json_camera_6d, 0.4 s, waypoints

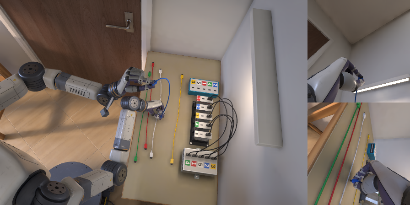R 36 73 1247, 48 73 49, 61 -68 41, 3, tips 15 36 125, 24 53 126, 8 55 126, -10 40 60, -21 39 55. L -11 -67 821, 98 8 -19, 10 62 78, 0, tips 17 -37 125, 16 -55 126, 7 -45 62, -10 -43 56, -22 -42 51. Base. Camera 2000, 4 -40 -91
{"right": {"position": [0.036, 0.073, 1.247], "rotation": [-0.636, -0.104, 0.765, 0.608, -0.678, 0.414], "gripper": 0.003, "thumb": [0.015, 0.036, 0.125], "index": [0.024, 0.053, 0.126], "middle": [0.008, 0.055, 0.126], "ring": [-0.010, 0.040, 0.060], "little": [-0.021, 0.039, 0.055]}, "left": {"position": [-0.011, -0.067, 0.821], "rotation": [-0.184, 0.782, -0.596, 0.099, 0.618, 0.780], "gripper": 0.000, "thumb": [0.017, -0.037, 0.125], "index": [0.016, -0.055, 0.126], "middle": [0.007, -0.045, 0.062], "ring": [-0.010, -0.043, 0.056], "little": [-0.022, -0.042, 0.051]}, "base": [0.000, 0.000, 0.000]}

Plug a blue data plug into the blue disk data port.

{"right": {"position": [0.036, 0.071, 1.244], "rotation": [-0.636, -0.104, 0.765, 0.608, -0.678, 0.413], "gripper": 0.000, "thumb": [0.018, 0.065, 0.113], "index": [0.020, 0.038, 0.120], "middle": [0.006, 0.042, 0.119], "ring": [-0.011, 0.042, 0.057], "little": [-0.021, 0.040, 0.053]}, "left": {"position": [-0.011, -0.067, 0.821], "rotation": [-0.184, 0.782, -0.596, 0.100, 0.618, 0.780], "gripper": 0.000, "thumb": [0.018, -0.059, 0.116], "index": [0.020, -0.033, 0.116], "middle": [0.006, -0.045, 0.063], "ring": [-0.011, -0.042, 0.056], "little": [-0.022, -0.042, 0.051]}, "base": [0.000, 0.000, 0.000]}
